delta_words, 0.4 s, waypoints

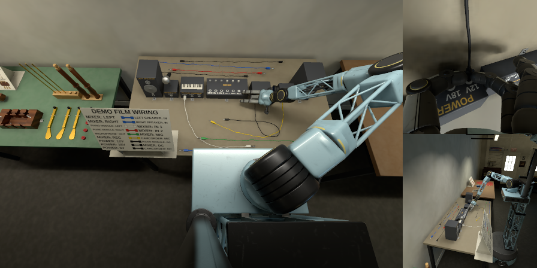R 368 1084 675, -36 83 41, -91 -40 1, 5, tips 0 -17 156, 30 94 176, 0 11 160, -30 94 176. Base. Head 0 69. Camera 1112, 0 93 36, 100 0 0

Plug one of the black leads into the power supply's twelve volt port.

R down 1 away 8 tipaway 0 close 5t500516490i500500499m500473481r500500500 B500500500 E500499
